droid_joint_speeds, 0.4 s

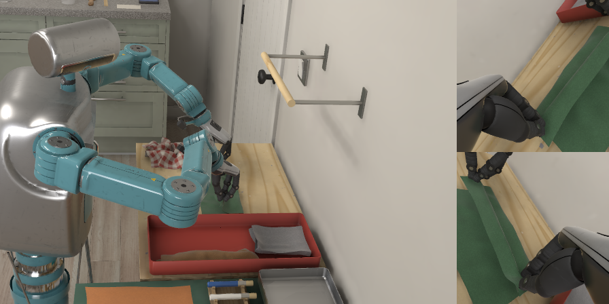R joints 93 28 -87 109 51 -71 60, 531 -28 61, 0 1 -100, 90 43 0, 0, tips 14 37 125, 19 49 125, 4 48 126. L joints 101 55 -98 116 56 -57 55, 543 191 54, 1 -1 -100, -95 31 -1, 0, tips 13 -40 125, 19 -46 124, 5 -50 126. Torso joints 217. Base. Camera 238 -1571 1019, 17 87 -46, 99 -15 8

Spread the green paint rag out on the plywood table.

[-0.08, 0.03, -0.11, 0.19, -0.18, -0.02, 0.20, 1.00, 0.000, 0.000, 0.000, 0.000, 0.000, 0.000, 0.000, 0.000, 0.000, -0.10, 0.08, -0.03, 0.18, -0.19, -0.01, 0.15, 1.00, 0.000, 0.000, 0.000, 0.000, 0.000, 0.000, 0.000, 0.000, 0.000, -0.001, 0.000, 0.000, 0.000]
